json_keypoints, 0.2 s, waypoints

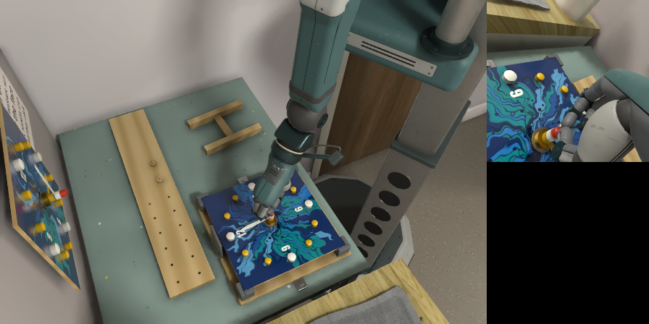R 92 478 82, 0 0 -100, 10 100 0, 0, tips 17 38 106, 19 52 108, 7 43 74. Base. Camera -119 861 840, 35 -48 -80, -81 -59 -1
{"arm": {"points": [92.2, 478.2, 202.0, 91.2, 467.9, 82.0, 93.2, 487.8, 82.0], "thumb": [17.4, 37.6, 106.5], "index": [19.4, 52.2, 108.1], "middle": [6.6, 43.4, 73.9]}, "base": [0.0, 0.0, 0.000]}

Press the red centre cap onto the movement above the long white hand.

{"arm": {"points": [92.6, 478.5, 199.6, 91.8, 468.4, 79.6, 93.7, 488.3, 79.6], "thumb": [17.4, 42.7, 106.6], "index": [19.5, 50.0, 107.2], "middle": [6.6, 43.6, 72.9]}, "base": [-0.1, 0.0, 0.001]}
